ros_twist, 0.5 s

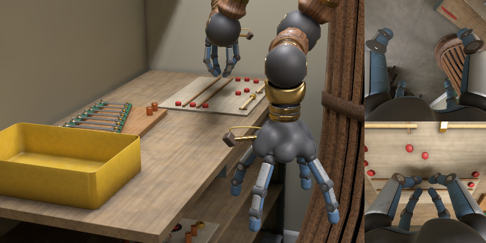R -2 -718 97, 1 0 -100, 100 -6 1, 30, tips 0 -25 179, 25 0 178, 0 24 179, -25 0 179. L 477 328 105, -1 0 -100, 44 -90 0, 195, tips 0 110 179, 110 0 179, 0 -110 179, -110 0 179. Base. Camera 1157 1235 653, -43 -85 -32, -89 46 -2

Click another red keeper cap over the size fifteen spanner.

right_twist: {linear: {x: -0.204, y: -0.060, z: -0.025}, angular: {x: 0.00, y: 0.00, z: -0.01}}
right_gripper: {position: 0.029}
right_thumb: {thumb_x: 0.000, thumb_y: 0.000, thumb_z: 0.000}
right_index: {index_x: 0.000, index_y: 0.000, index_z: 0.000}
right_middle: {middle_x: 0.000, middle_y: 0.000, middle_z: 0.000}
right_ring: {ring_x: 0.000, ring_y: 0.000, ring_z: 0.000}
left_twist: {linear: {x: -0.001, y: 0.000, z: 0.000}, angular: {x: 0.00, y: 0.00, z: 0.00}}
left_gripper: {position: 0.195}
left_thumb: {thumb_x: 0.000, thumb_y: 0.000, thumb_z: 0.000}
left_index: {index_x: 0.000, index_y: 0.000, index_z: 0.000}
left_middle: {middle_x: 0.000, middle_y: 0.000, middle_z: 0.000}
left_ring: {ring_x: 0.000, ring_y: 0.000, ring_z: 0.000}
cmd_vel: {linear: {x: 0.000, y: 0.000}, angular: {z: 0.000}}
